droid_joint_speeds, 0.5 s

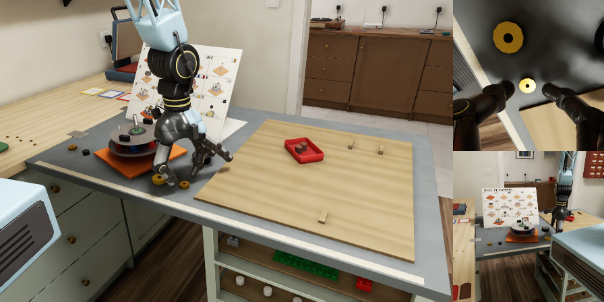R joints 7 37 -7 126 15 18 5, 556 -112 39, 0 1 -100, 85 -53 -1, 38, tips 0 -31 176, 30 117 163, 0 29 178, -30 124 157. Torso joints 549. Camera -69 -413 474, 84 25 -48, 28 -96 -2

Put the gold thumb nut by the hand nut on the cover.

[0.02, 0.04, 0.02, 0.00, 0.01, -0.04, -0.01, 0.75, 0.000, 0.000, 0.000, 0.000, 0.007, -0.006, 0.000, 0.000, 0.000, 0.000, 0.000, 0.000, 0.000]
